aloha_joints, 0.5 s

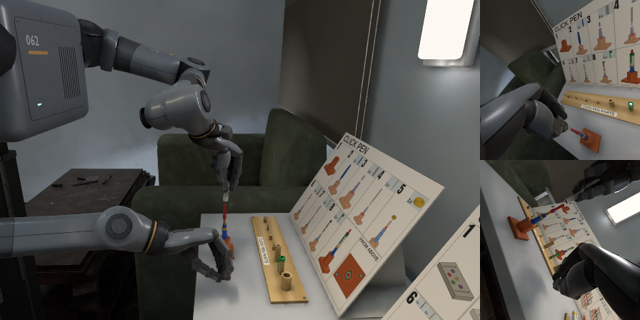R joints -26 10 -30 111 -34 -20 9, 468 -121 52, 56 -14 -82, 74 52 42, 0, tips 17 41 123, 24 52 124, 6 50 124, -13 51 121. L joints 69 34 -83 116 52 -115 150, 476 31 182, 0 -1 -100, -56 -83 1, 2, tips 17 -38 123, 24 -55 125, 6 -57 124, -13 -42 56. Torso joints 667. Base. Camera 503 -678 466, 0 95 -30, 100 1 3
[1.196, 0.594, -1.447, 2.030, 0.906, -2.000, 2.623, 0.02, 0.017, -0.038, 0.123, 0.024, -0.055, 0.125, 0.006, -0.057, 0.124, -0.013, -0.042, 0.056, -0.453, 0.183, -0.523, 1.929, -0.586, -0.348, 0.153, 0.00, 0.017, 0.041, 0.123, 0.024, 0.052, 0.124, 0.006, 0.050, 0.124, -0.013, 0.051, 0.121, 0.667, 0.000, 0.000, 0.000]

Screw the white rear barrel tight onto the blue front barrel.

[1.272, 0.578, -1.504, 2.016, 1.016, -1.969, 2.733, 0.00, 0.019, -0.052, 0.118, 0.023, -0.047, 0.122, 0.006, -0.050, 0.121, -0.013, -0.042, 0.056, -0.453, 0.184, -0.522, 1.929, -0.585, -0.348, 0.153, 0.00, 0.017, 0.043, 0.123, 0.024, 0.049, 0.124, 0.006, 0.050, 0.123, -0.013, 0.052, 0.121, 0.667, 0.000, 0.000, 0.000]
